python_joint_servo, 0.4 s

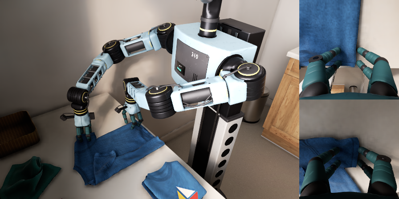R joints 66 37 -87 79 -107 76 -29, 518 -196 22, 0 0 -100, -29 -96 0, 42, tips 19 -29 131, 19 29 131, -19 29 131, -19 -29 131. L joints 72 -22 -110 72 -103 73 19, 285 -181 21, 0 0 -100, 17 -99 0, 37, tips 19 27 131, 19 -27 131, -19 -27 131, -19 27 131. Torso joints 715. Base. Camera 629 626 759, -40 -73 -56, -89 46 3
right.servo_j([1.155, 0.639, -1.519, 1.374, -1.866, 1.319, -0.508])
right.gripper.move(0.042)
right.move_thumb(0.019, -0.029, 0.131)
right.move_index(0.019, 0.029, 0.131)
right.move_middle(-0.019, 0.029, 0.131)
right.move_ring(-0.019, -0.029, 0.131)
left.servo_j([1.254, -0.380, -1.917, 1.260, -1.797, 1.274, 0.327])
left.gripper.move(0.037)
left.move_thumb(0.019, 0.027, 0.131)
left.move_index(0.019, -0.027, 0.131)
left.move_middle(-0.019, -0.027, 0.131)
left.move_ring(-0.019, 0.027, 0.131)
torso.move(0.715)
base.move(0.000, 0.000, 0.000)

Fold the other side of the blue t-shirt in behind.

right.servo_j([1.150, 0.638, -1.521, 1.369, -1.869, 1.311, -0.509])
right.move_thumb(0.019, -0.030, 0.131)
right.move_index(0.019, 0.030, 0.131)
right.move_ring(-0.019, -0.030, 0.131)
left.servo_j([1.249, -0.382, -1.923, 1.256, -1.801, 1.268, 0.327])
left.gripper.move(0.038)
left.move_index(0.019, -0.027, 0.132)
left.move_middle(-0.019, -0.027, 0.132)
base.move(0.000, 0.000, -0.001)
